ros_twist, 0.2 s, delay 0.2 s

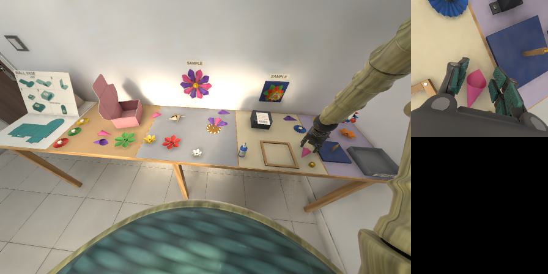R 759 -453 817, 24 -27 -93, -54 -84 10, 53. Base. Camera 127 19 1449, 65 16 -75, 25 -97 0

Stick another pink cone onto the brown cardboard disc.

twist: {linear: {x: 0.000, y: 0.000, z: 0.000}, angular: {x: 0.00, y: 0.00, z: 0.00}}
gripper: {position: 0.053}
cmd_vel: {linear: {x: 0.000, y: 0.000}, angular: {z: 0.00}}
